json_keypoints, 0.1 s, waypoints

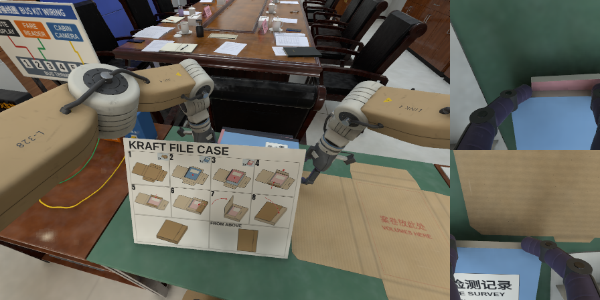R 513 -152 56, -1 16 -99, -100 1 1, 69, tips 0 -82 143, 0 4 143. L 513 159 60, -3 -16 -99, 100 -2 -3, 63, tips 0 79 144, 0 0 148. Base. Head 13 46. Camera 103 17 566, 68 15 -72, 22 -98 0
{"right": {"points": [514.1, -171.9, 174.7, 557.4, -152.5, 55.9, 468.8, -152.0, 56.7], "thumb": [0.0, -81.7, 143.3], "index": [0.0, 3.5, 143.4]}, "left": {"points": [517.5, 177.9, 178.3, 554.8, 158.1, 58.6, 472.2, 159.5, 61.2], "thumb": [0.0, 79.3, 144.2], "index": [0.0, 0.1, 148.2]}, "base": [0.0, 0.0, 0.000], "head": [0.218, 0.800]}

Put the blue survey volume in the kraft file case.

{"right": {"points": [483.9, -159.5, 175.4, 519.4, -137.5, 57.1, 445.8, -140.2, 57.4], "thumb": [0.0, -76.4, 145.8], "index": [0.0, 0.5, 141.7]}, "left": {"points": [486.9, 180.9, 177.9, 511.6, 159.2, 58.3, 449.0, 162.1, 61.3], "thumb": [0.0, 68.9, 148.8], "index": [0.0, 1.7, 147.7]}, "base": [0.4, 0.2, 0.000], "head": [0.201, 0.792]}
